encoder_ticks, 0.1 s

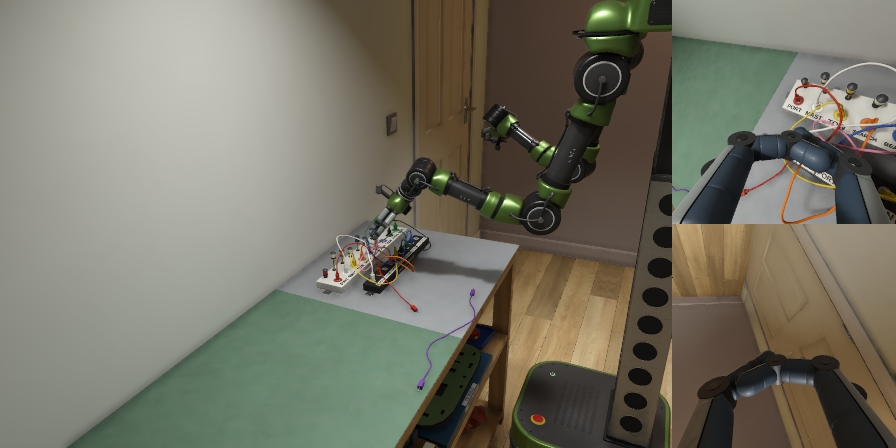R joints 15 7 113 -56 -102 -37, 533 -502 1064, 56 -65 -52, 83 48 28, 0, tips 0 -18 146, 12 -22 97, -12 20 146. L joints 10 10 102 14 -77 84, 641 359 976, 46 54 -71, 39 -84 -38, 0, tips 0 18 145, 12 21 97, -12 -20 146. Torso joints 685. Base. Camera -47 1650 1624, 50 -78 -39, -86 -51 -7
2217,2130,3339,1415,889,1623,0,0,-18,146,12,-22,97,-12,20,146,2165,2166,3213,2205,1174,3008,0,0,18,145,12,21,97,-12,-20,146,685,0,0,2048

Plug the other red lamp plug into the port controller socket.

2217,2130,3339,1415,889,1623,0,0,-18,146,12,-21,97,-12,20,147,2165,2134,3238,2176,1155,2872,0,0,18,145,12,21,98,-12,-20,147,684,0,0,2048
